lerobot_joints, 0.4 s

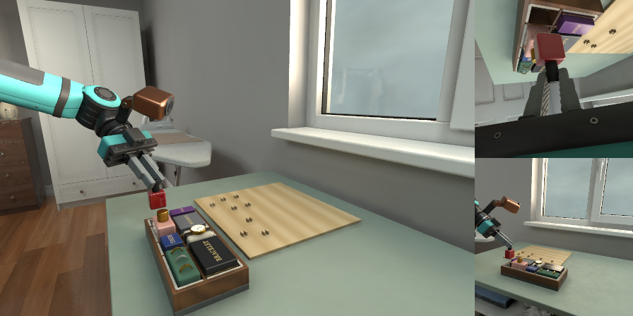R joints -25 -6 116 -53 63 95, 644 97 133, 51 -54 -67, 73 68 0, 15. Camera 685 -452 297, 24 94 -23, 97 -26 -3
{"j1.pos": -25.0, "j2.pos": -5.6, "j3.pos": 116.4, "j4.pos": -52.8, "j5.pos": 62.8, "j6.pos": 94.8, "grip.pos": 13}

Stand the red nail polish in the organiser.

{"j1.pos": -25.1, "j2.pos": -4.5, "j3.pos": 118.0, "j4.pos": -53.8, "j5.pos": 62.4, "j6.pos": 97.1, "grip.pos": 8}
